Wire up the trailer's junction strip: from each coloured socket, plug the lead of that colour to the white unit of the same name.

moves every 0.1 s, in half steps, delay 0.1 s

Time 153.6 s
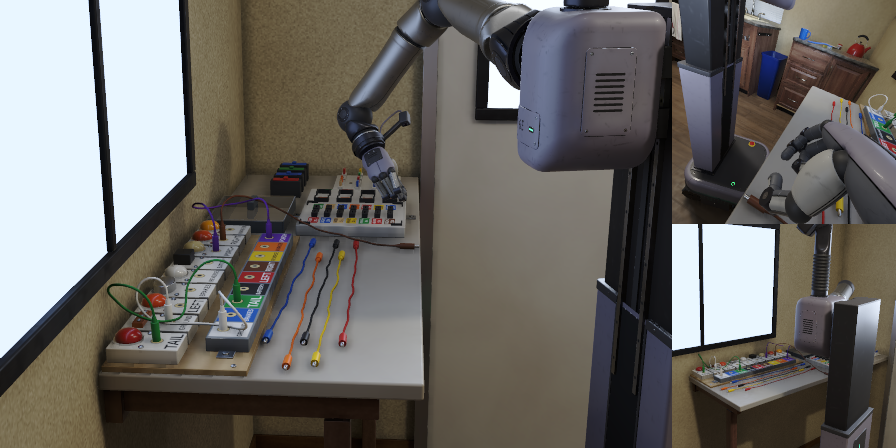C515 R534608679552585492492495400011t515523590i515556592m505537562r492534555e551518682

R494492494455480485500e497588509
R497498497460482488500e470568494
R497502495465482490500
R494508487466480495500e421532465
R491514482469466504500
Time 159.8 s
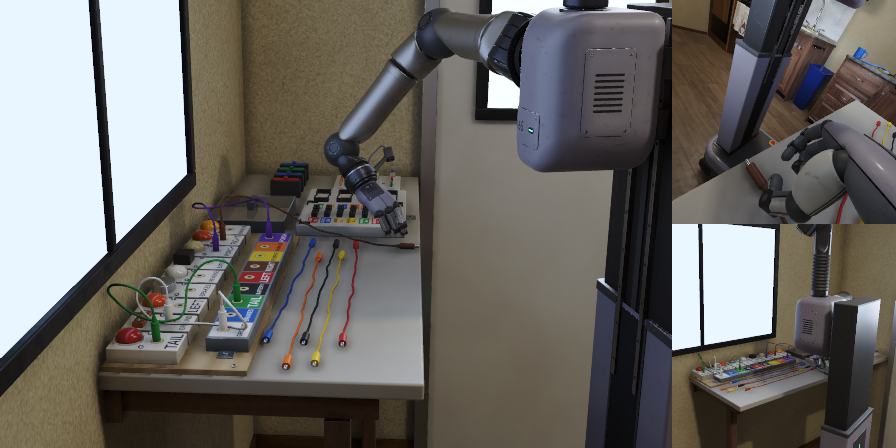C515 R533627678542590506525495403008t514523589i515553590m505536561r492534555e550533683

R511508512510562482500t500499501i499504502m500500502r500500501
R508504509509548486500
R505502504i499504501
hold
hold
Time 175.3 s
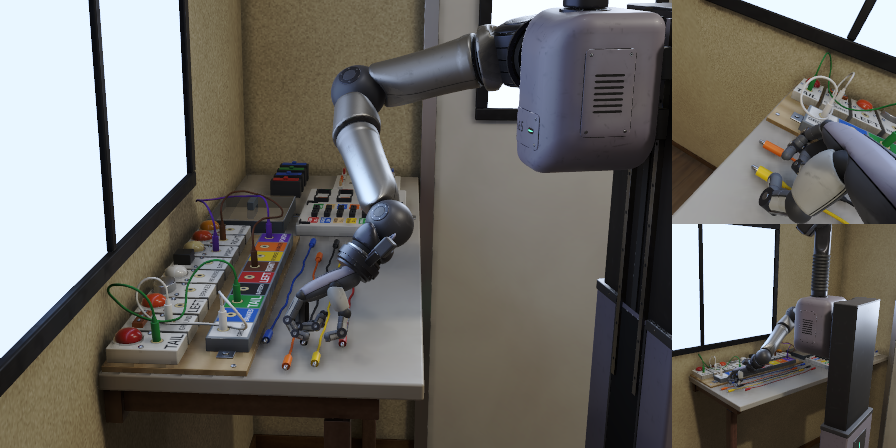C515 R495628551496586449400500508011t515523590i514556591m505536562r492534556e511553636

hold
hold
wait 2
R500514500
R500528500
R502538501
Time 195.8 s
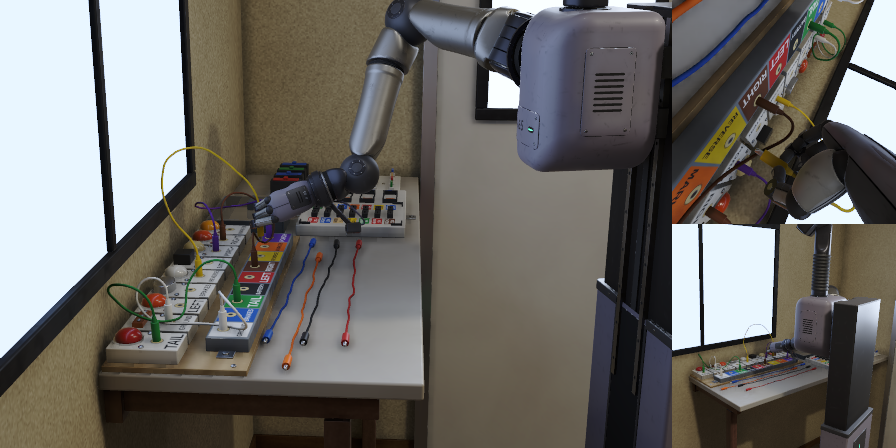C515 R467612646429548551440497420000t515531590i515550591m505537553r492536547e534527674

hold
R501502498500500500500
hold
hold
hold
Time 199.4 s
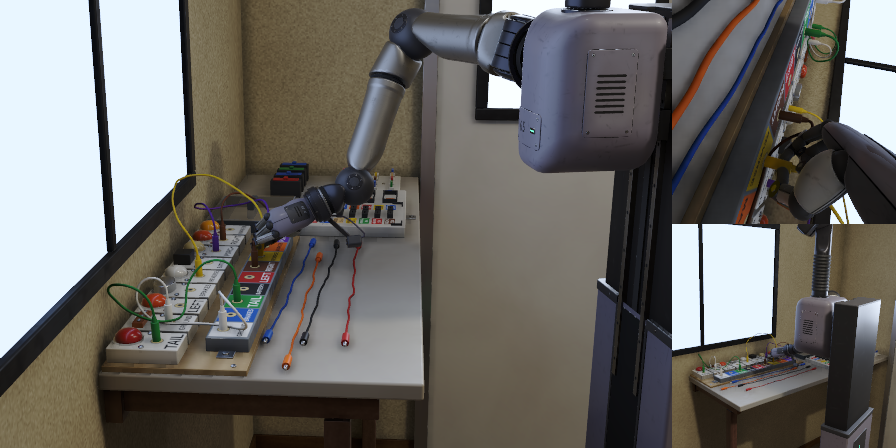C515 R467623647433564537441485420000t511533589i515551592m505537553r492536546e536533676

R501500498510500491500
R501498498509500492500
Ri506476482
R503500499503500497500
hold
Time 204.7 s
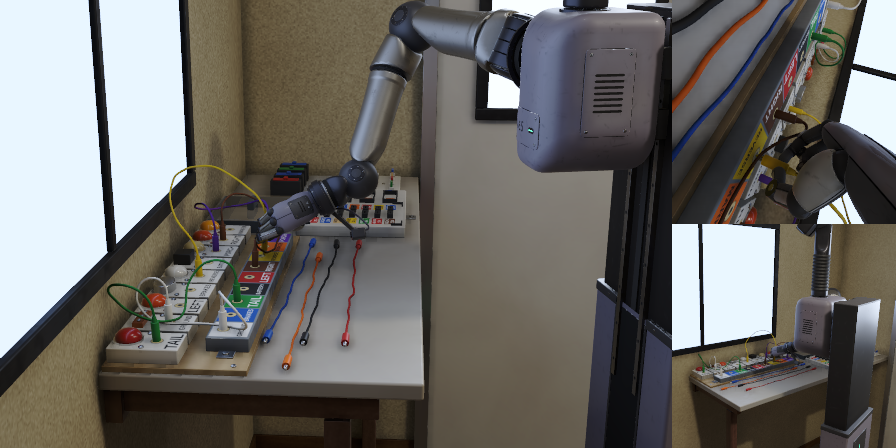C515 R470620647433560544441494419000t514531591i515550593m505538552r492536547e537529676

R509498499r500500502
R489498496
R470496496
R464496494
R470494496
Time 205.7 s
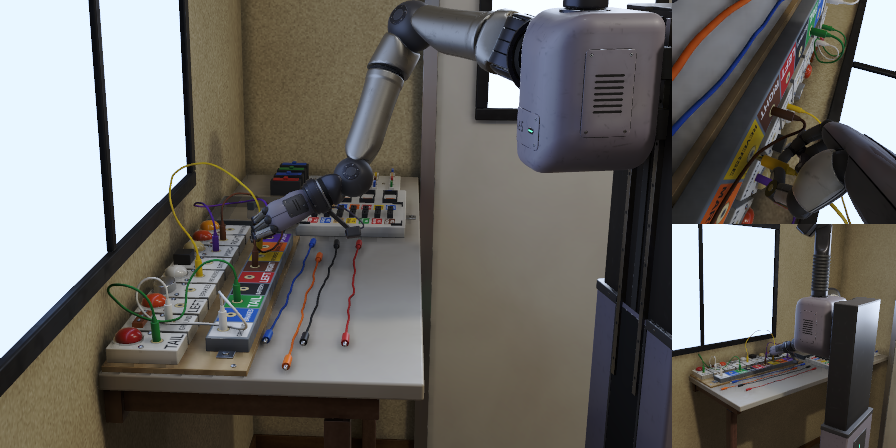C515 R467619647433560544441494419000t514531591i515550593m505537554r492536549e536529676

hold
R501500498500500494500
R501502496499500489500
R501506496499500489500
R503508497
R503510499499500496500
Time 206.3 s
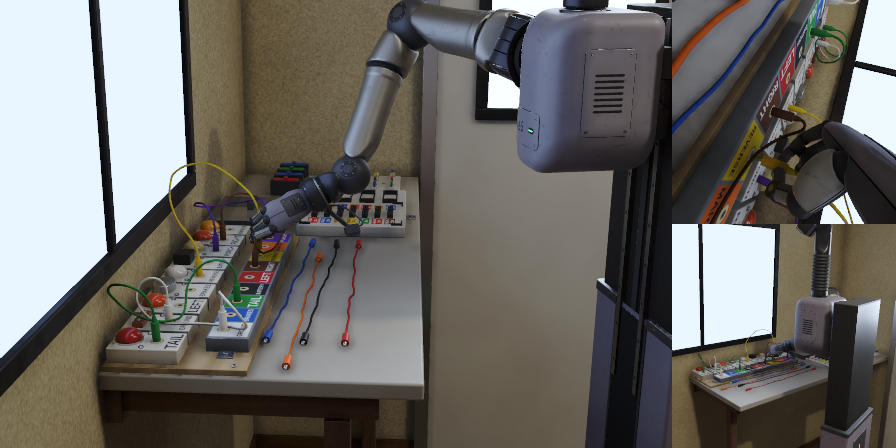C515 R467619646436562544441496419000t514531591i515550593m505537554r492536549e536528675

R503510499
R501510498499500497500t502506497i501493497
R501508498496500499500t502507496i501493496m500500499r500500499
R500508500496500499500t502508496i502492496
R502506501496500499500t502509496i502491495m500501499
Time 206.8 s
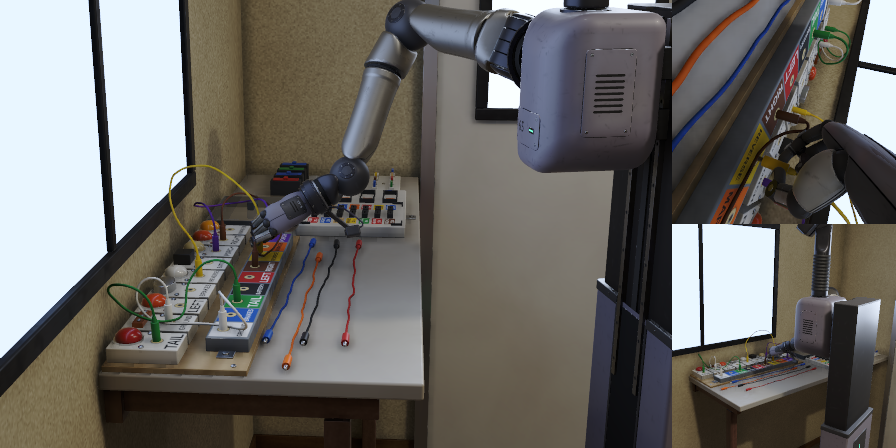C515 R467621646437564544441497419000t514531591i515549593m505537554r492536548e535528675

R502506501t502510496i502490495
Rt502510495r500500499
hold
hold
hold
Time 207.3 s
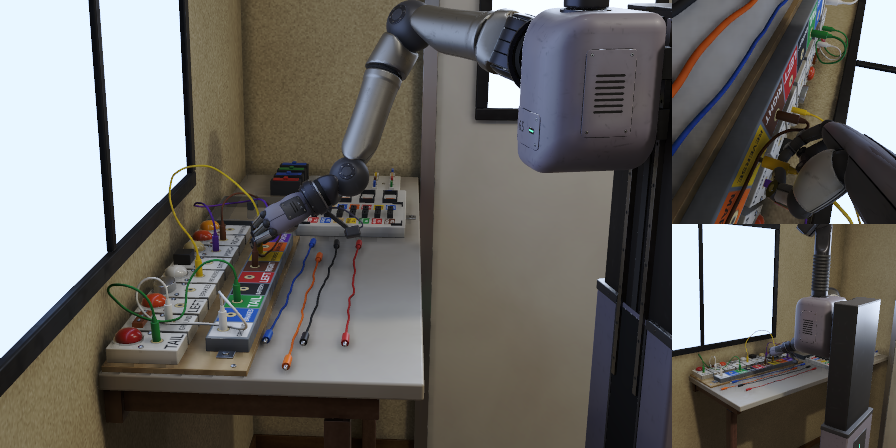C515 R467621646437565542441495419000t513531591i516550593m505538553r492536547e535529675

R502508501496500501500t503512494i502487493
R503510503492500504500t504519488i503481487m500499501r500500501
R503512503490500505500t506525481i506476480
R503514503490500505500m500499500
R503516503492500506500m500500499
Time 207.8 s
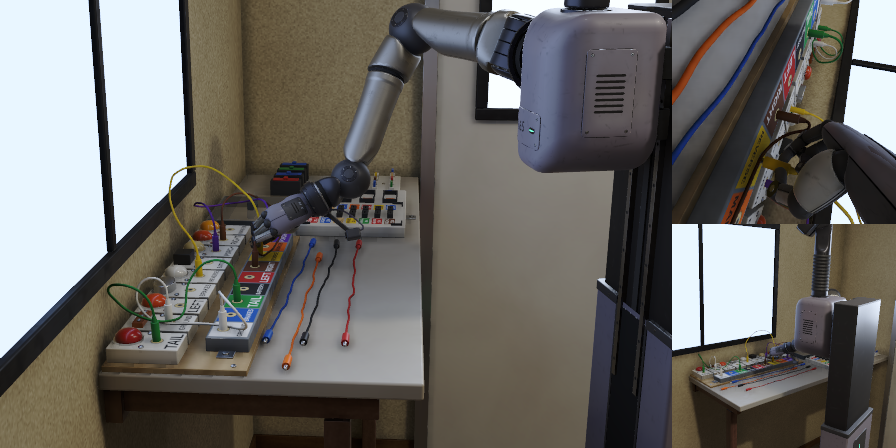C515 R467622647436565539441490420000t512532591i515550593m505537554r492536548e537530676

R503518503492500504500m500501499r500500499
R503518503494500504500
R503516503495500503500
R503514503
R502514501501500498500
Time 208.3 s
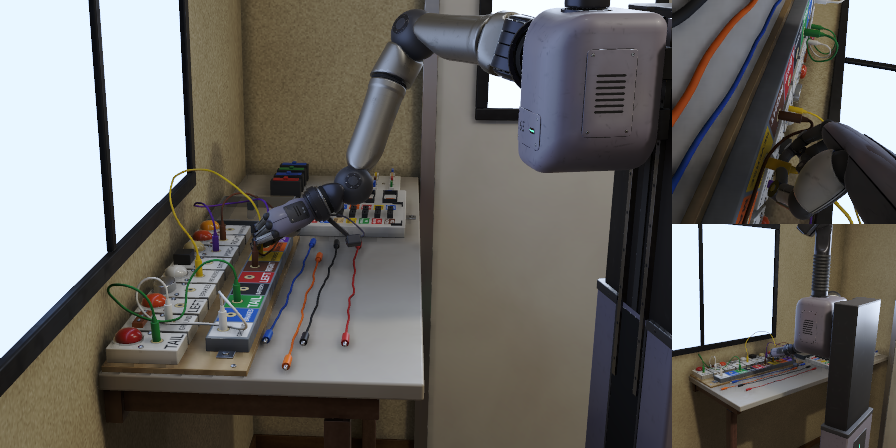C515 R467623647433565536442484420000t512532590i515550593m505538553r492536547e537533677

R500508500504500495500
R501504498509500492500e500496500
R501500498509500492500
R501498498509500492500
R501498498
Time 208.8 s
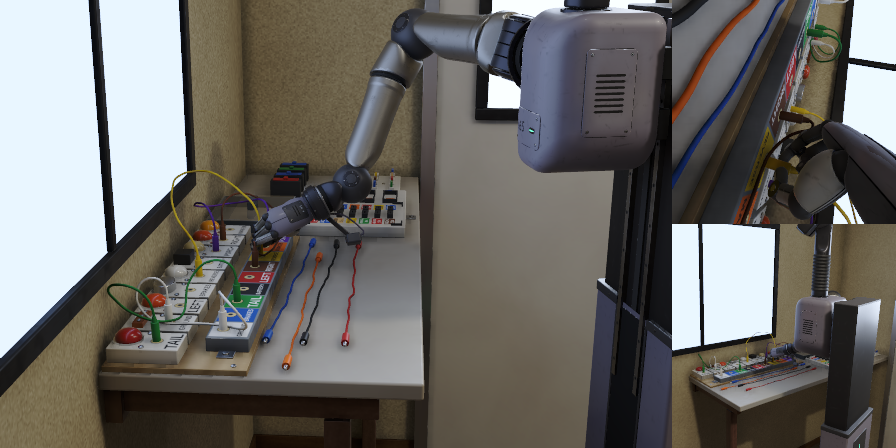C515 R467623647435566538441488420000t512532590i515550593m505538553r492536547e538533677

hold
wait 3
Rt506522484i506477482r500500501
Rt504511493i503487491m500499504r500499504
Rt502497499i500500497m500500506r500498506
Rt502491501i499505498m500499508r500499505
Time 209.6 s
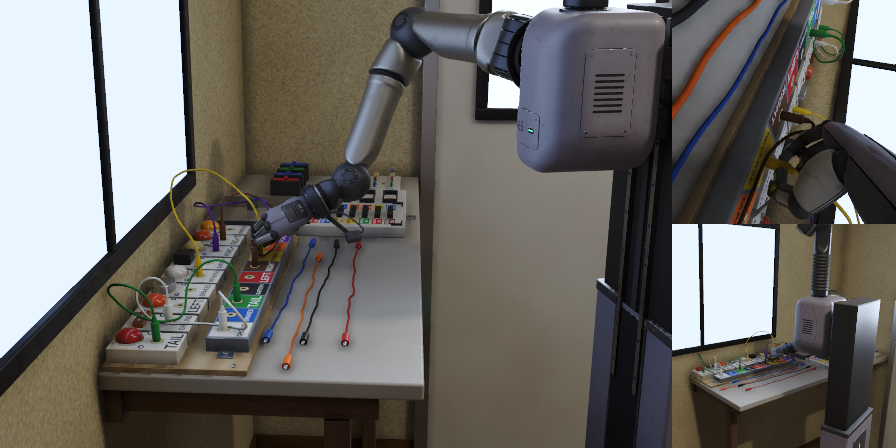C515 R467623647436566539441491420000t512532590i515550593m505538554r492536548e537532677

Rt502490502i499506499m500498504r500499505
Rt501491501i499506500m500499503r500499506
Rt500497500i499505500m500500502
Rt500500499r499500504
hold
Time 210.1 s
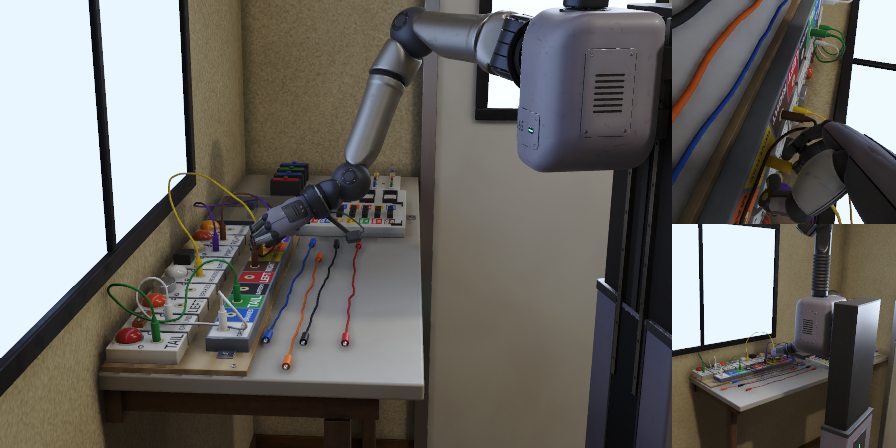C515 R467623647436566540441491420011t515522591i514555591m505536561r492533555e537532677

hold
R507486492m500500501
R521464482i500500501r501500500
R532438473r501500499
R538412468e571472534
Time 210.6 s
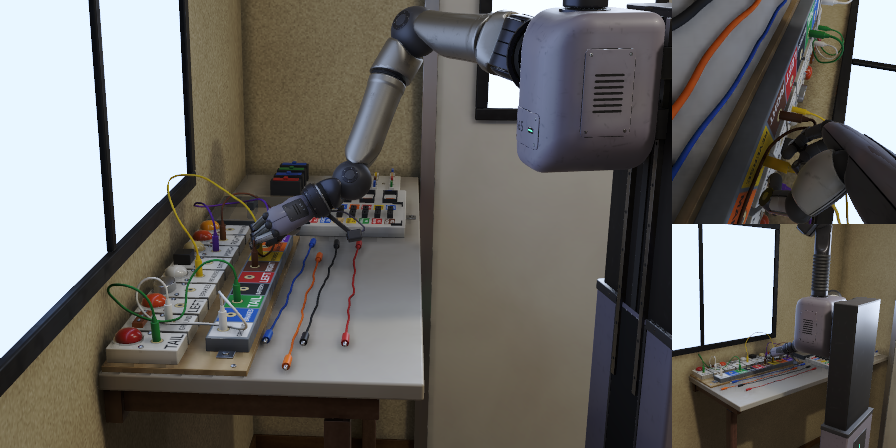C515 R468622647436566540441491420011t514523591i514557591m505536563r491534558e539531677

R538400462498500499500i500499500r500500498e568460529
R537410434485508493500e536454512
R532428399467518485500
R524460365451530475500
R518492341439538467500
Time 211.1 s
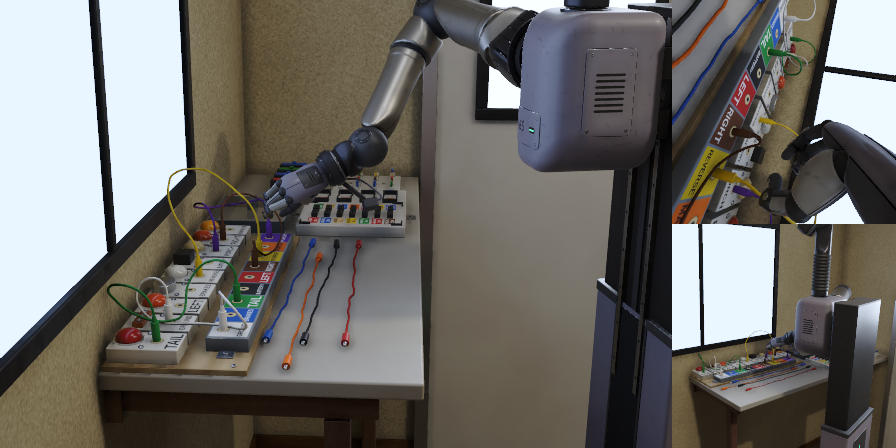C515 R475605637439570537438487423011t514523591i514556592m505536563r492534556e547523681

R516516328432542462500
R516528322427544461500
R516532320426544462500
R516532320426544462500e405550405
R516532320426544462500e419558409
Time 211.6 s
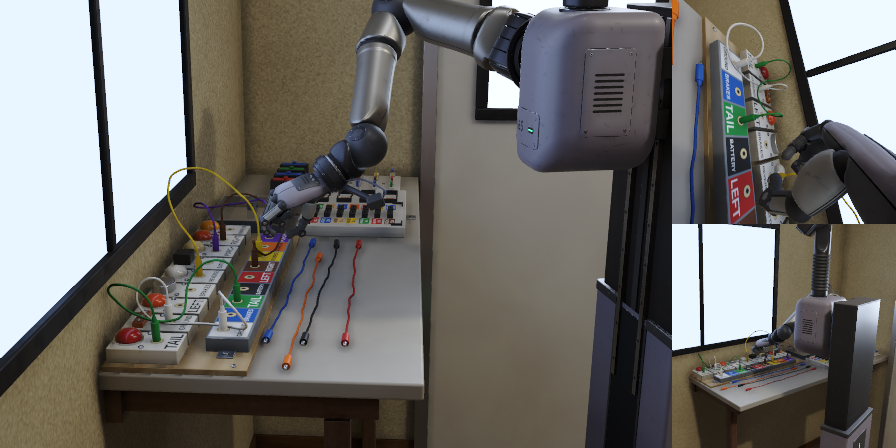C515 R479607609463591518418478447011t514523591i514556592m505536563r492534556e527522666

R514530321426544462500e433572412
R514530321425544464500
R515532324425544464500
R515542336431540466500
R514558359441536469500
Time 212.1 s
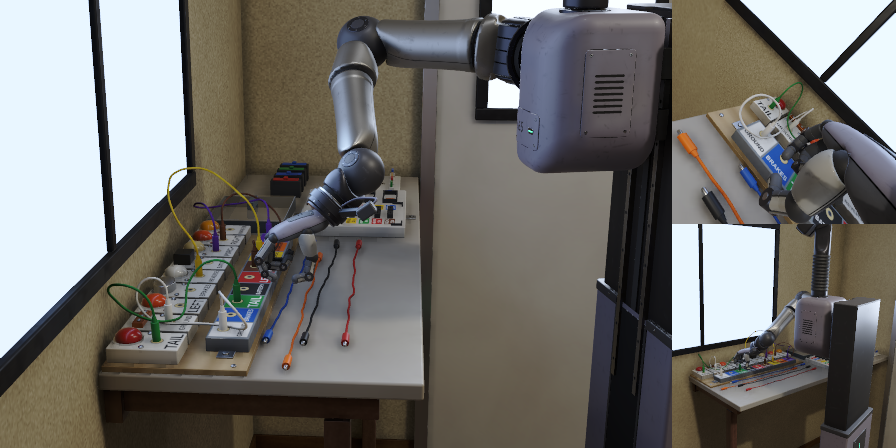C515 R483614569489596474402486488011t514523591i514556592m505536563r492534556e513536648

R509572399456526479500
R507578441e503580454
R505562474489506496500e508558477
R503536491
hold
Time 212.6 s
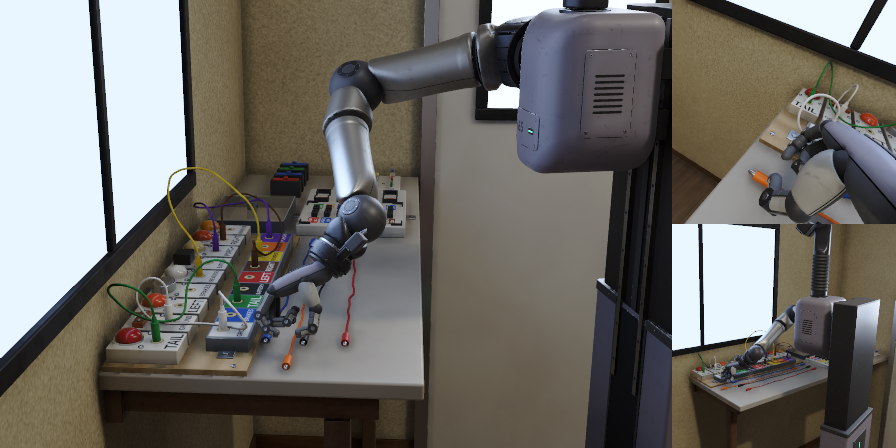C515 R485626549496586449400500508011t514523591i514556592m505536563r492534556e511552635

hold
R501500498500500500500
hold
R502500501
R502512501
R502526501
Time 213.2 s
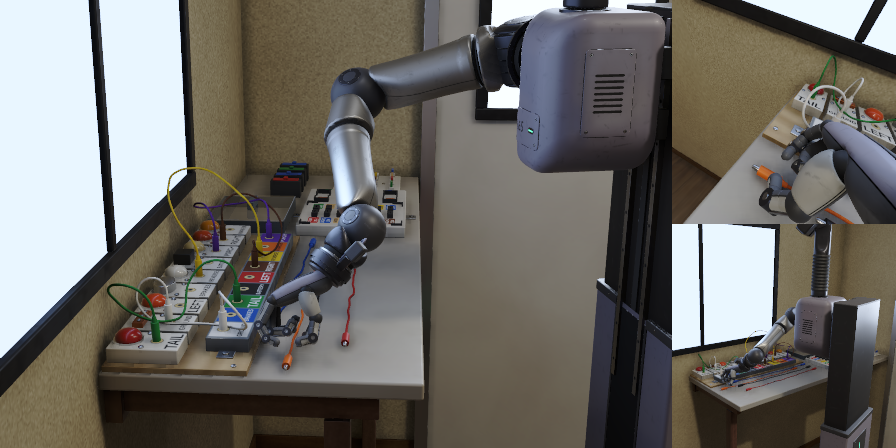C515 R485628549496586449400500508011t514523591i514556592m505536563r492534556e511554635

R503536499
R503534499
R503528499
R502518501
R501510498
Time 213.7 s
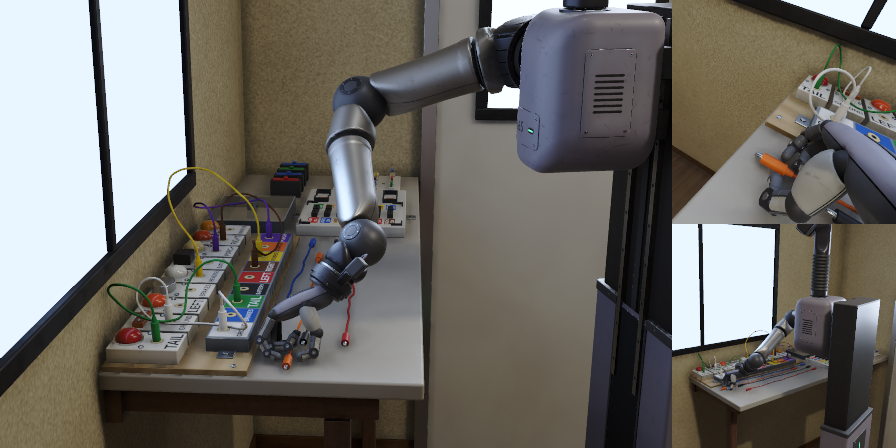C515 R485634549496586449400500508011t514523591i514556592m505536563r492534556e512557633

hold
hold
hold
Rt500504500i501495500
hold
Rt500504500
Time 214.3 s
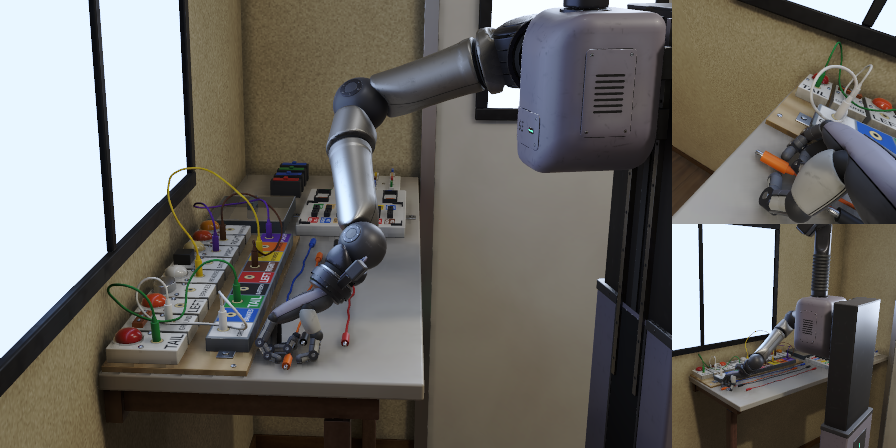C515 R485635549496586449400500508008t515524590i515554592m505536563r492534556e512557633

Ri500495500
Rt499502500i500495500
Rt499502500
Rt499499500i500499500
Rt500504498i501495498m500500499r500500499
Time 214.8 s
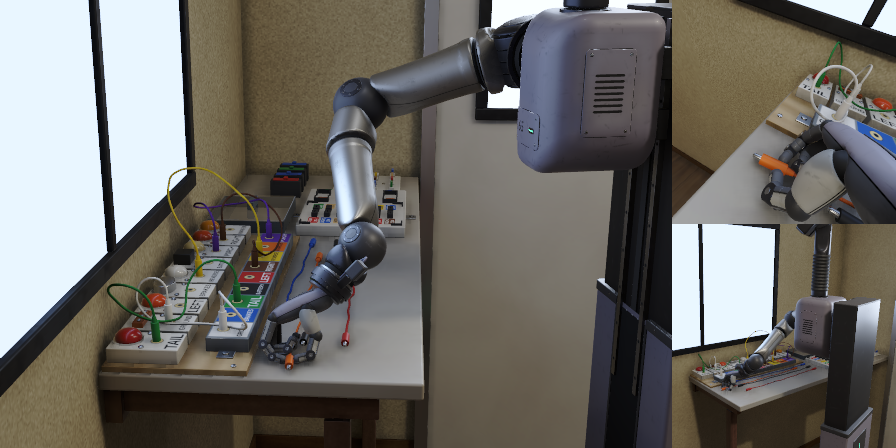C515 R485635549496586449400500508003t515527591i515548592m505536563r492534556e512557633

Rt501508496i502491495m500500497r500500497
Rt501511495i502490494
R502490501i502490495m500500497
R502464501m500500497r500500498
R499430502t501509496i502492496r500500498
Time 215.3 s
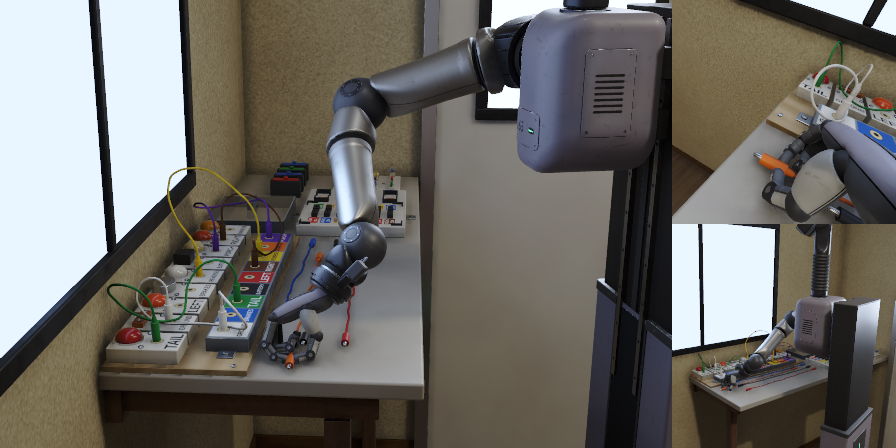C515 R485635549496586449400500508001t515528590i516546591m505536559r492534553e512557633

R499394510503500503500t500506498i501495498m500500497r500500498e491436533
R494378530509498510500t500504498i500496498r500500498
R487380563518494521500m500500497r500500498
R479398599530492531500t500505497i500495497r500500498
R473426630537490540500t501507497i501494497m500500498r500501498
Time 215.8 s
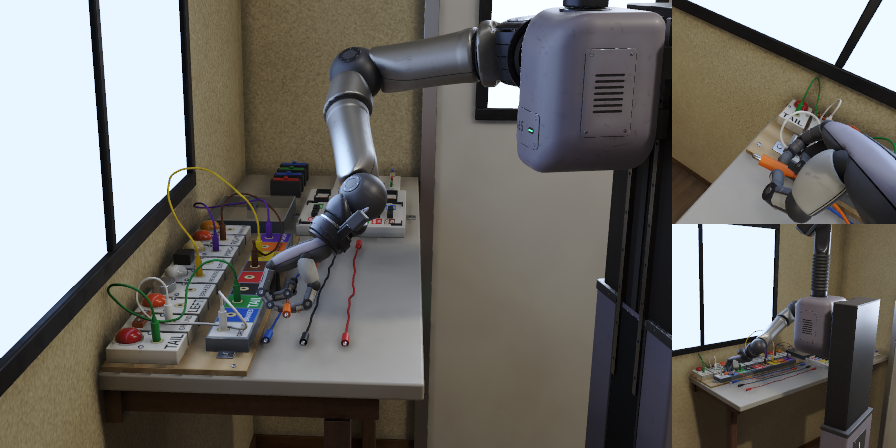C515 R484615555491588453400493506002t515527590i516546592m505537555r492534550e511546639

R469450650543490546500t501508497i502493496m500501498e543448597
R467468662547488549500t501509496i502492495e558466604
R465478666551488549500t501510496i502491495r500501499e564476604
R465480667552488547500t501509496i500492495
R465482667553486543500t502510495i499491495
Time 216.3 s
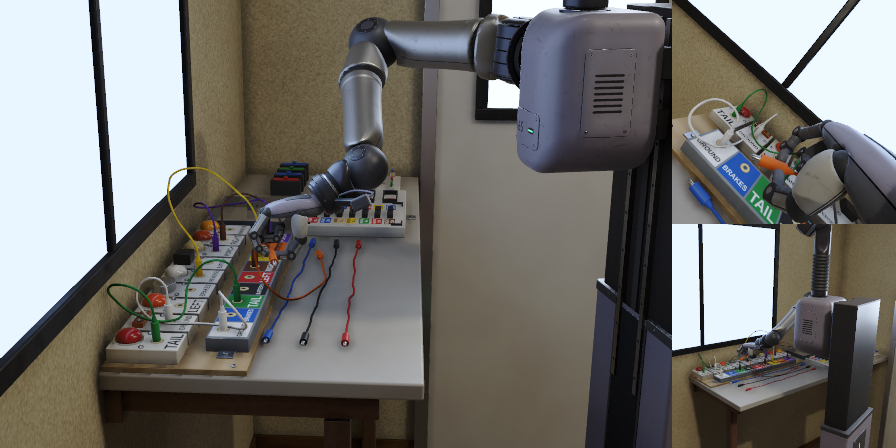C515 R476607585466591478407463492001t514528590i520546591m505538553r492535548e519535658

R465482667554486539500r500501499
R465482666556484534500e600492584
R465482667558484528500e610498579
R465482667560486522500
R465482667562486517500
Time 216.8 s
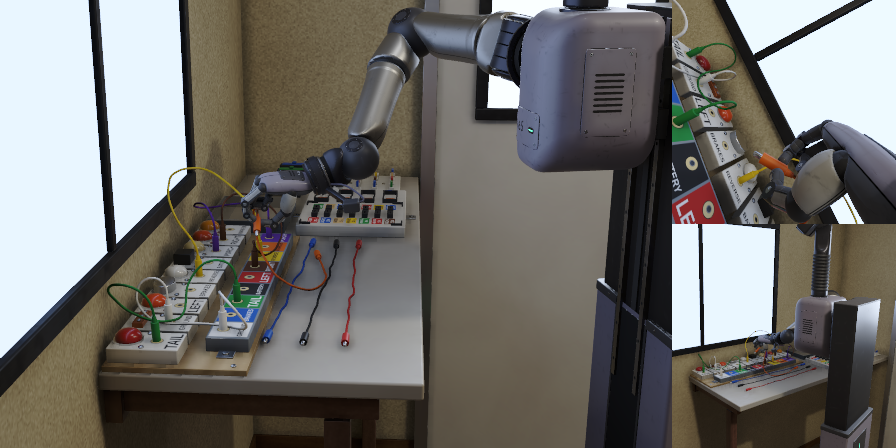C515 R468603616446584503420449469001t515528590i516546591m505538553r492536547e536532676

R463480667564486511500
R463482667567486508500
R463482667568486504500
R463482667569486502500
R463484665570488500500
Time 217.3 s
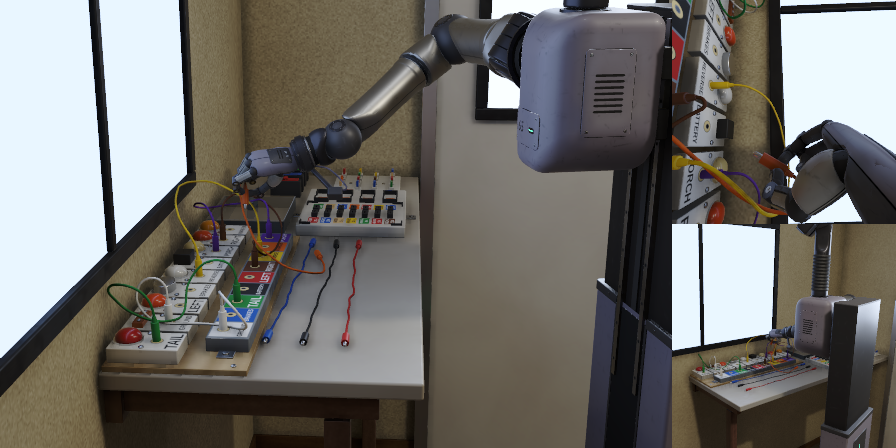C515 R459599653437570534429464439001t515528590i516546591m505538553r492536547e556536686

R463490661568488500500
R465506647563490500500
R469530618548492501500i502492496
R476556585534494501500t501505498i501496498
R480574548519496500500t500504498
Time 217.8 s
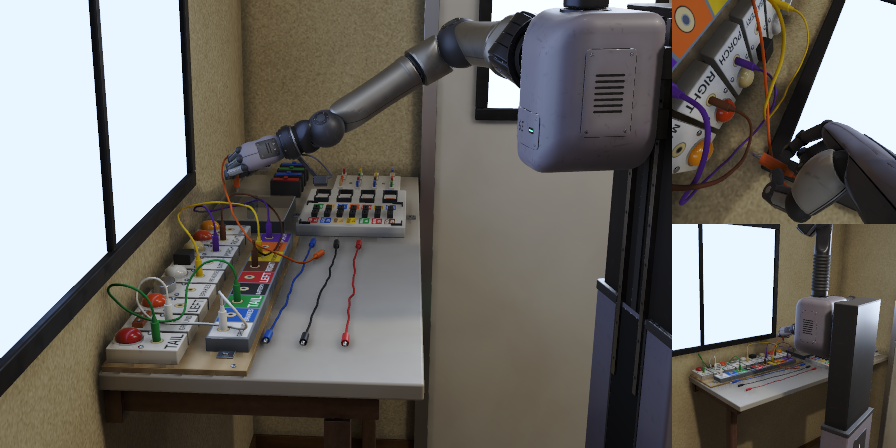C515 R452599683433551554434492426002t515528590i518546591m505538553r492536547e559537686

R483582524t500505498
R487582508t501506497i500494497
R491574503500498500500t501505498i500496498e434526465
R494550500t500506498i500495498
R498528499
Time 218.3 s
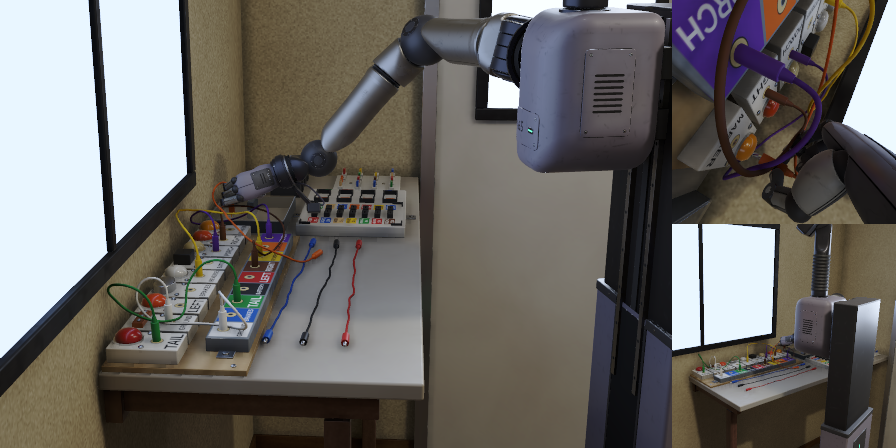C515 R449615688432548556435496424002t515527590i516546592m505538553r492536547e543535680

hold
hold
hold
hold
hold
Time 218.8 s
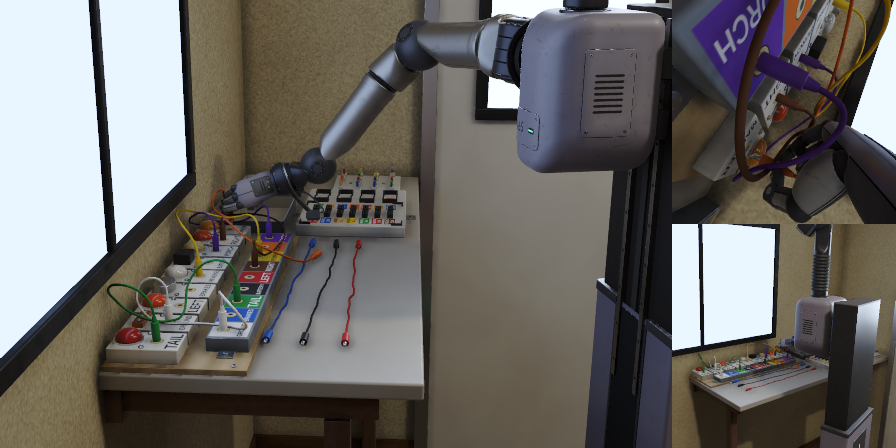C515 R449617688432548555435496424002t514528590i515547592m505538553r492536547e540537678

R501484496500488500500
R501472498500478500500
R503472499500478500500
hold
hold
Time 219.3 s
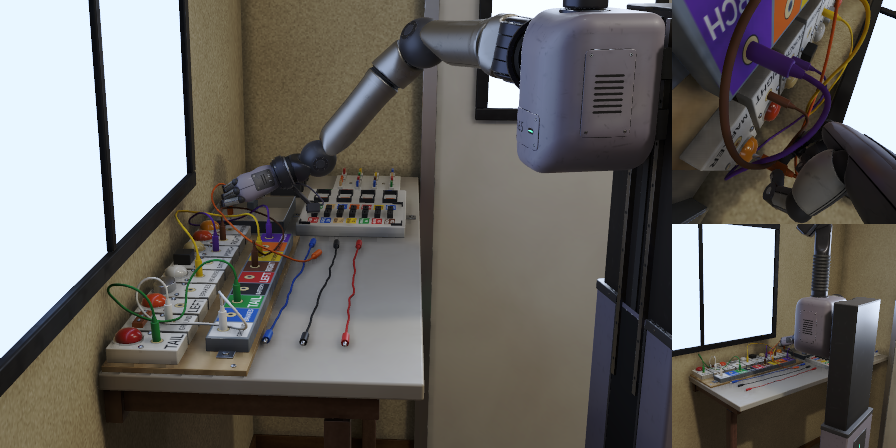C515 R449614688427548549442496418002t514528590i515547592m505538553r492536547e542536679

hold
hold
R501498498
R501496498500502500500
R501490498500514500500
R499482497499526502500
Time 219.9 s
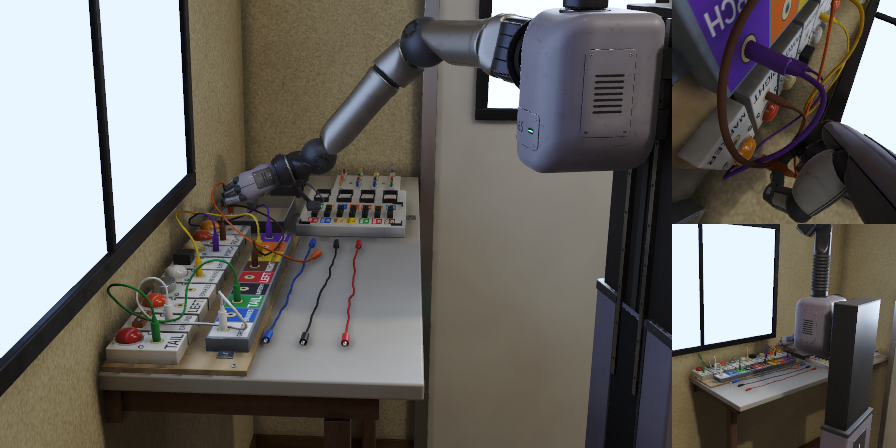C515 R449613688427548548444496418002t514528590i515547592m505538553r492536547e543536680

R501478496500534500500
R501478496500534500500
R501484496501524498500
hold
hold
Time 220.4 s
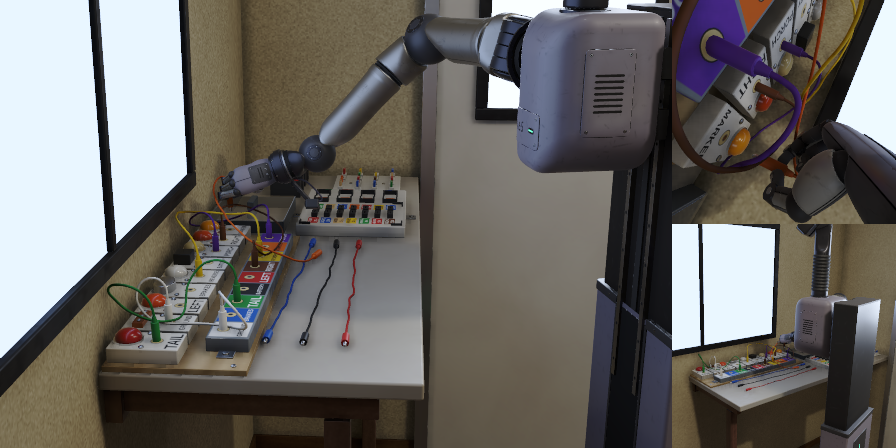C515 R449610688435548559431495428002t514528590i515547592m505538553r492536547e544535681

hold
hold
hold
hold
R501520498497500503500
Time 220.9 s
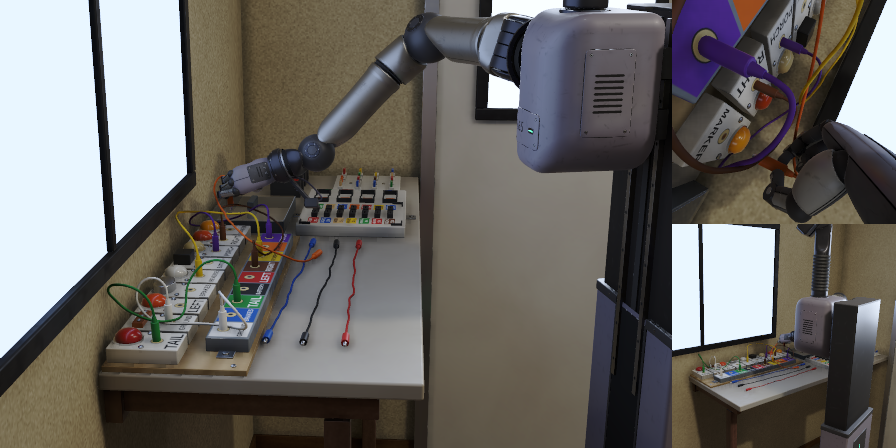C515 R449610688438548562428496431002t514528590i515547592m505538553r492536547e544534681

R499542497494500506500
R499550496
R500542494495500503500
R500526494
R501516496
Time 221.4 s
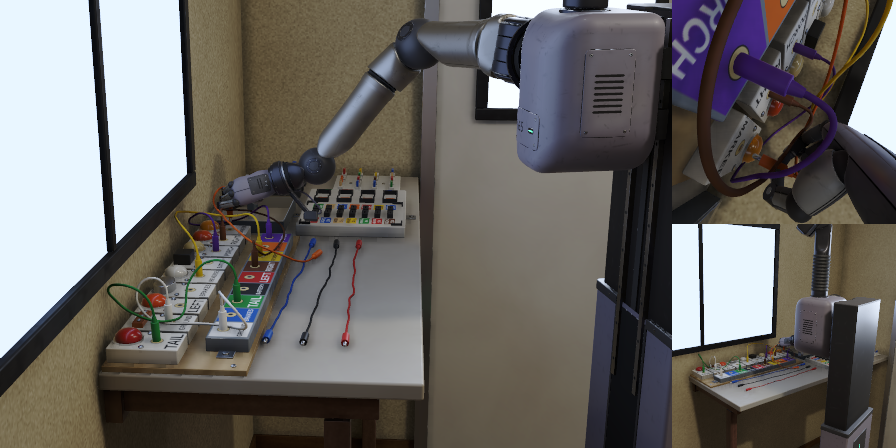C515 R448616688437548561428492431002t514528590i515547592m505538553r492536547e540537678

R503512499
R503512499
R501510498499500497500
R501510498493500496500
R501508498489500490500
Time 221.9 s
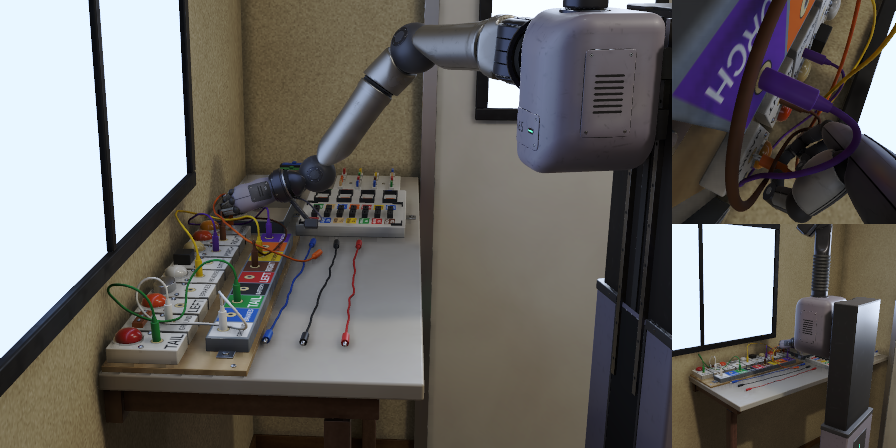C515 R449619688437549560428492431002t514528590i515547592m505538553r492536547e538539677

R503508499482498485500i501494497
R502506501479496482500t502507497i502493496
R502506501477496482500t502508496i502492495
R502506501482498485500t503510496i502491495
Ri501490494
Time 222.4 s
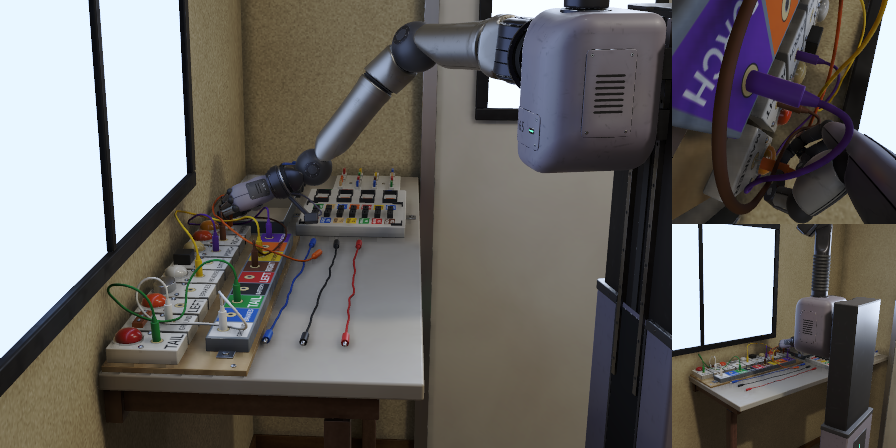C515 R449621687440559554428490431002t513528590i516547592m505538553r492536547e538538677

Rt503512495i500489494
hold
hold
hold
R502506501496500501500t504518490i503483488r500500501
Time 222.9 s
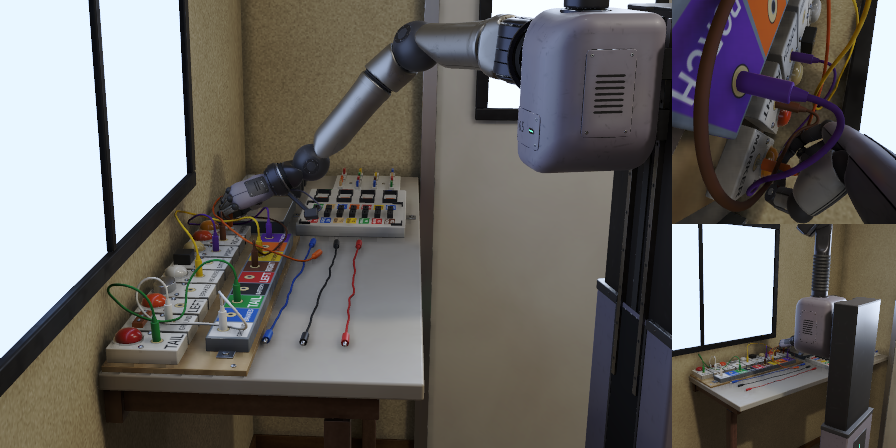C515 R449621688443565550428490431001t512528590i516547592m505538553r492536547e539538677

R503508503493500502500t506525483i505477481
R503512503491500503500i505477480
R504514501
R504516499495500503500r500500499
R504518499495500503500
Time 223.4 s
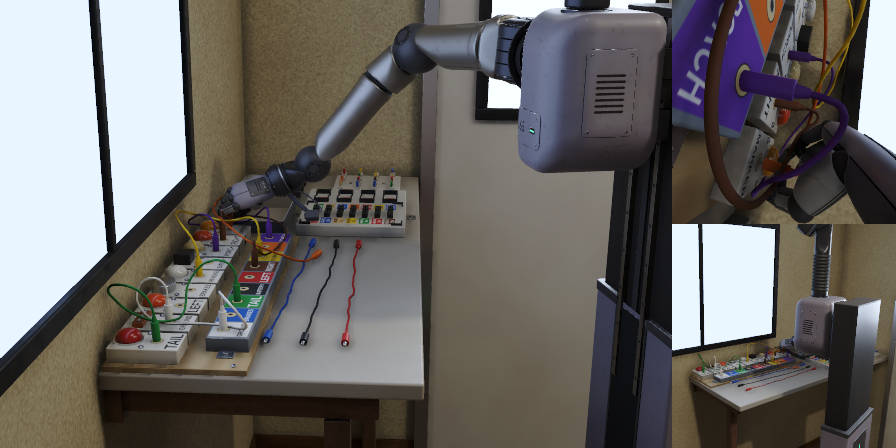C515 R449622688442566547428485432001t512529590i515547592m505538553r492536547e538539677

R504520501494500504500
R502520501494500504500
R502522501495500503500
R502524501495500503500
R502524501498500499500
